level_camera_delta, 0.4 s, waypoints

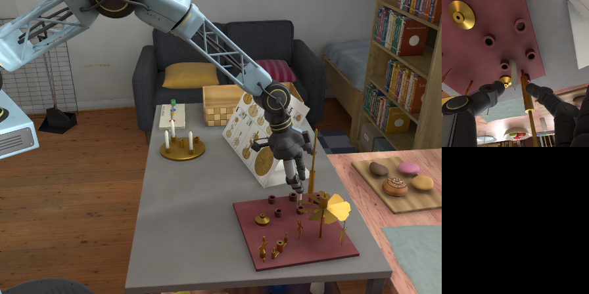R 214 686 1054, 33 94 -2, 27 -7 96, 36, tips 0 -31 176, 30 123 158, 0 29 178, -30 124 157. Camera 798, -1 48 88, 100 2 0

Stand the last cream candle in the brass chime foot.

R500522500500500500481t500511499i500500499m500488499r500500500
